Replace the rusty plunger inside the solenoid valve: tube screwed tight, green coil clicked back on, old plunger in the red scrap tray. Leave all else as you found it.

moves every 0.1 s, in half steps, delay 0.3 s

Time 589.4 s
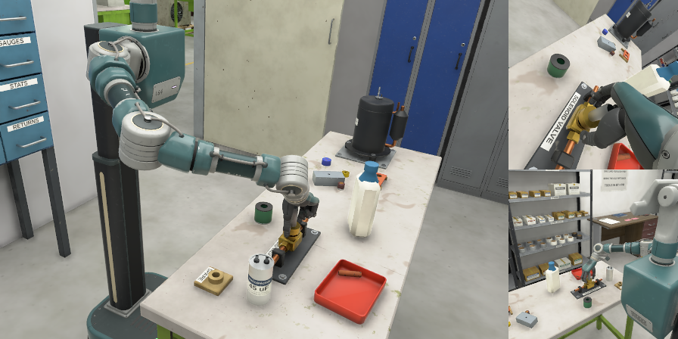C526 R539649481500600500532500595053t515513624i524581626m507581626r490541566l479539559e452584454

R496498502498398501500
R500494500497416499500
R498496501496438500500
R497494499496464500500
hold
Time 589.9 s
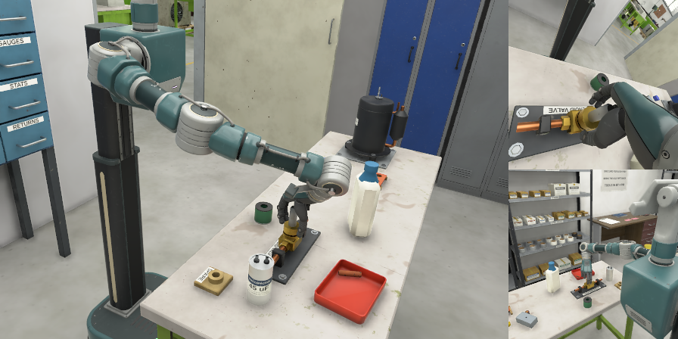C526 R539649482500600502437498578053t515513624i524581626m507581626r490541566l479539559e480583479

hold
hold
hold
hold
R495498504
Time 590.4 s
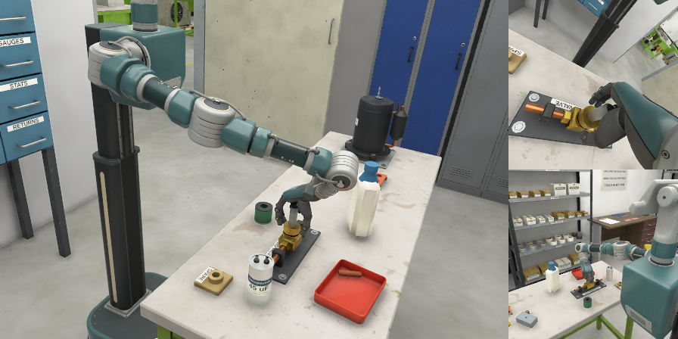C526 R539648481500600501425500567053t515513624i524581626m507581626r490541566l479539559e483583484

hold
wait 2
R495500504t500506500i500494500m500494500
R495500504500504500500t500511500i500489500m500488500
R495500502500516500500t500512500i500488500m500489500
R495500502500534500500t500505499i500498499m499498499r500500499
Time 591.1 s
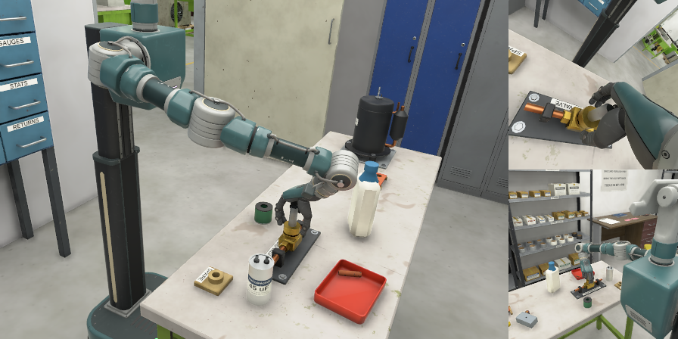C526 R539648481500600500426500567053t515513624i524581626m507581626r490541566l479539559e483583483

R495500502500560500500t501510498i499497499m499496498r500500497l500500498e463502447
R496500502500582500500t503518496i499494498m499493497
R497498503500594500500t503518496r500500497l501500497
R495498504499600498500t503519496i499491498m500491497r500500497e409506416
R495498504499602498500m500490497r500500497l501501498
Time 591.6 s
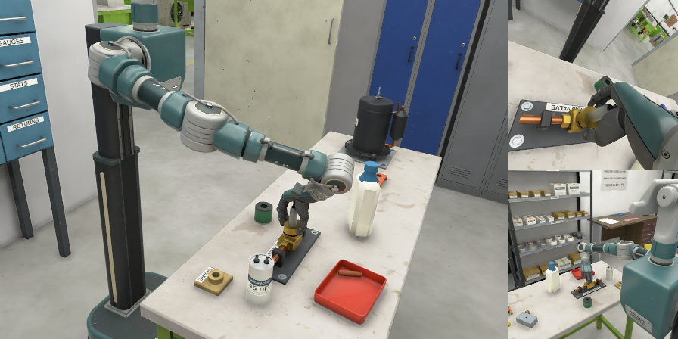C526 R539649481500600500452500588038t514520624i524573625m506573625r490541564l479539558e474583471

R495498504500600500500r500500497l500500498
R498498505502598499500r500500497l500500498e420488450
R498498505501596497500
R498496505501584497500r500501497l500501498e454464470
R497496503499570498500
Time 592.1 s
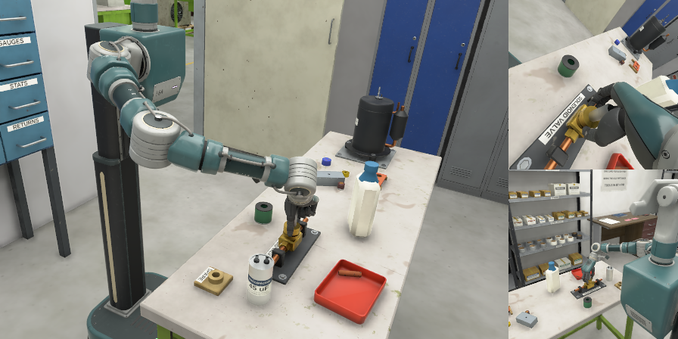C526 R539649481499600499533501594037t514521624i524572625m506572625r490541561l479540555e454584455

R497498503500562500500
R498498505500558500500r499501499l500501498
R498498505500556500500e505464498
R496498506500554500500
R496498506498554501500r500501499
